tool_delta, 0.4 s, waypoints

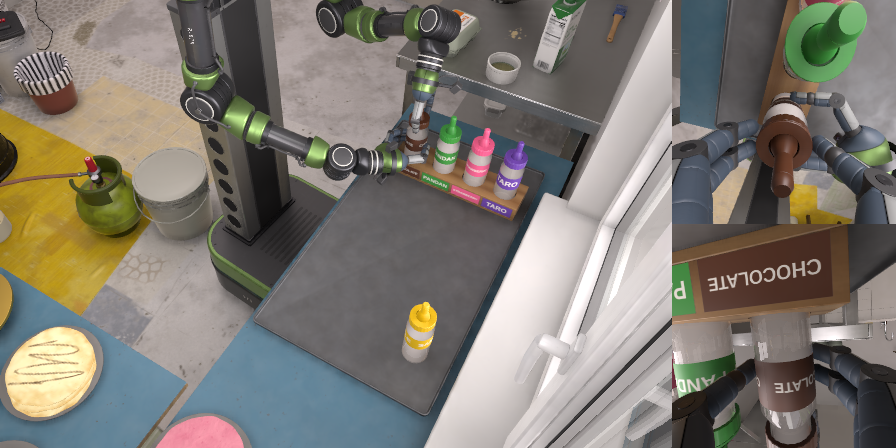R 200 1039 1065, 65 21 73, -75 0 66, 48, tips 0 -32 145, 12 33 146, -12 33 146. L 204 964 1070, -1 100 2, -34 1 -94, 52, tips 0 35 145, 12 -33 147, -12 -34 146. Base. Camera 1137, -1 79 61, 100 1 0

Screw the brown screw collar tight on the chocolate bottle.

R500500500500500500485t500522493i500480495m500481496 L501501499498500415503t500501501i500499500m500498500 B500500500
